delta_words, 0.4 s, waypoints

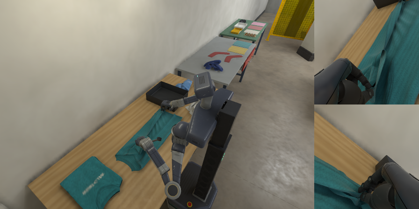R 50 1144 1290, -28 94 19, -78 -34 53, 0, tips 14 42 125, 25 51 126, 6 53 126, -10 43 56, -22 42 51. L -108 1090 805, -4 100 7, 40 8 -91, 0, tips 16 -39 123, 17 -53 124, 7 -45 63, -10 -43 56, -22 -42 51. Base. Camera 1987, 0 64 77, 100 0 0

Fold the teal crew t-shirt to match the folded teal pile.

R right 2 down 6 near 1 tipaway 0t507540477i493479490m498479487r500500500l500500500 L right 6 down 27 near 5 cw 1t504465481i507532480m500500500r500500500l500500500 B500500500
